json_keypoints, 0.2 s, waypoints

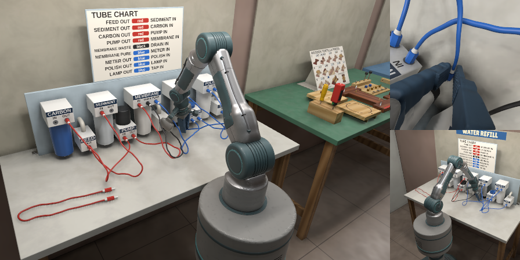R 628 9 30, 24 -20 -95, -60 74 -31, 10. Base. Camera -648 506 796, 80 -35 -49, -37 -93 6
{"arm": {"points": [599.6, 32.6, 143.6, 637.3, -2.6, 34.2, 619.2, 19.9, 24.9]}, "base": [0.0, 0.0, 0.000]}

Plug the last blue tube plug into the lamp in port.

{"arm": {"points": [572.4, 23.0, 164.5, 607.5, -6.5, 52.9, 593.7, 13.8, 46.1]}, "base": [0.1, 0.0, 0.000]}
